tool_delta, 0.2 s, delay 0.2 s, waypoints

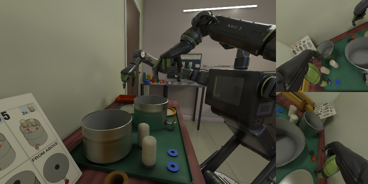R -59 141 784, -8 99 6, -58 0 -81, 48, tips 15 3 124, 16 89 125, 6 43 75, -10 40 66, -21 39 60. L 119 57 486, -2 100 2, 100 1 10, 72, tips 15 -3 124, 24 -88 125, 6 -91 125, -10 -40 66, -21 -39 60. Base. Camera 359, 0 23 97, 100 -1 0

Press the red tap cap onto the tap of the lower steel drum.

R483529564499502504481t500511500i500488500m500500500r500501500l500501500 L523491526505506545464t500482500i500521500m500520500r500500500l500500500 B500500500
